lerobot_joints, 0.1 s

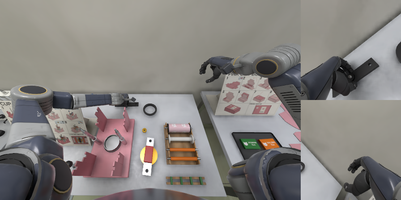R joints 74 82 -63 111 75 -69 20, 501 -271 1095, 25 7 -97, 93 25 26, 38, tips 15 21 124, 23 73 126, 6 74 126, -10 40 66, -21 39 60. L joints 36 81 -126 79 38 -36 83, 579 189 755, 1 0 -100, -100 1 -1, 28, tips 15 -24 124, 20 -67 125, 4 -67 125, -13 -67 121, -28 -63 109. Torso joints 556. Base. Head 0 52. Camera 107 -1 1410, 61 0 -79, 0 -100 0
{"right_j1.pos": 74.1, "right_j2.pos": 82.1, "right_j3.pos": -62.8, "right_j4.pos": 111.5, "right_j5.pos": 75.1, "right_j6.pos": -69.1, "right_j7.pos": 19.6, "right_grip.pos": 39, "right_thumb_x.pos": 15.2, "right_thumb_y.pos": 20.6, "right_thumb_z.pos": 124.4, "right_index_x.pos": 23.2, "right_index_y.pos": 73.1, "right_index_z.pos": 125.8, "right_middle_x.pos": 5.9, "right_middle_y.pos": 73.9, "right_middle_z.pos": 125.7, "right_ring_x.pos": -9.6, "right_ring_y.pos": 40.0, "right_ring_z.pos": 65.7, "right_little_x.pos": -21.3, "right_little_y.pos": 39.3, "right_little_z.pos": 59.9, "left_j1.pos": 35.6, "left_j2.pos": 80.6, "left_j3.pos": -125.6, "left_j4.pos": 78.7, "left_j5.pos": 37.5, "left_j6.pos": -36.0, "left_j7.pos": 82.8, "left_grip.pos": 29, "left_thumb_x.pos": 15.1, "left_thumb_y.pos": -24.2, "left_thumb_z.pos": 124.0, "left_index_x.pos": 20.1, "left_index_y.pos": -66.9, "left_index_z.pos": 125.4, "left_middle_x.pos": 4.1, "left_middle_y.pos": -66.9, "left_middle_z.pos": 125.1, "left_ring_x.pos": -12.9, "left_ring_y.pos": -66.8, "left_ring_z.pos": 121.3, "left_little_x.pos": -28.0, "left_little_y.pos": -62.7, "left_little_z.pos": 109.4, "t1.pos": 555.8, "forward.pos": 0.0, "left.pos": 0.0, "turn_left.pos": 0.0, "pan.pos": 0.0, "tilt.pos": 52.0}

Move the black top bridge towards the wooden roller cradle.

{"right_j1.pos": 74.3, "right_j2.pos": 82.1, "right_j3.pos": -62.7, "right_j4.pos": 111.7, "right_j5.pos": 75.2, "right_j6.pos": -69.1, "right_j7.pos": 19.6, "right_grip.pos": 39, "right_thumb_x.pos": 15.4, "right_thumb_y.pos": 20.7, "right_thumb_z.pos": 124.4, "right_index_x.pos": 23.2, "right_index_y.pos": 73.9, "right_index_z.pos": 125.8, "right_middle_x.pos": 5.9, "right_middle_y.pos": 73.9, "right_middle_z.pos": 125.7, "right_ring_x.pos": -9.7, "right_ring_y.pos": 40.0, "right_ring_z.pos": 65.8, "right_little_x.pos": -21.2, "right_little_y.pos": 39.0, "right_little_z.pos": 59.4, "left_j1.pos": 36.5, "left_j2.pos": 83.4, "left_j3.pos": -124.5, "left_j4.pos": 81.6, "left_j5.pos": 39.9, "left_j6.pos": -37.5, "left_j7.pos": 81.8, "left_grip.pos": 13, "left_thumb_x.pos": 19.4, "left_thumb_y.pos": -62.4, "left_thumb_z.pos": 108.1, "left_index_x.pos": 19.9, "left_index_y.pos": -44.9, "left_index_z.pos": 118.1, "left_middle_x.pos": 4.6, "left_middle_y.pos": -56.2, "left_middle_z.pos": 120.8, "left_ring_x.pos": -12.5, "left_ring_y.pos": -61.9, "left_ring_z.pos": 119.8, "left_little_x.pos": -28.0, "left_little_y.pos": -63.2, "left_little_z.pos": 109.4, "t1.pos": 555.9, "forward.pos": 0.0, "left.pos": 0.2, "turn_left.pos": 0.0, "pan.pos": -0.2, "tilt.pos": 51.9}
